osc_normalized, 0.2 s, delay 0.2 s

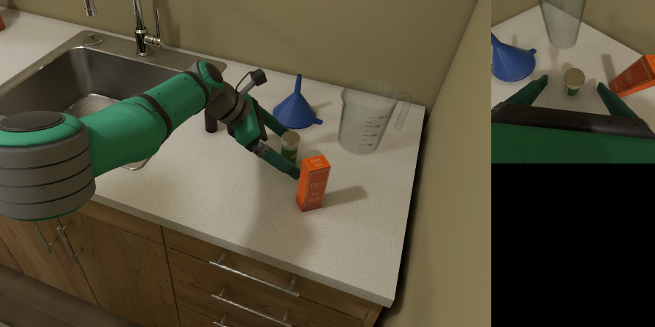R 651 583 36, 61 35 -71, 50 -86 0, 126. Camera 808 -105 678, -25 67 -70, 93 38 2

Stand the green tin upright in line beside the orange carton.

[0.024, 0.001, -0.023, 0.000, 0.000, 0.000, -0.22]
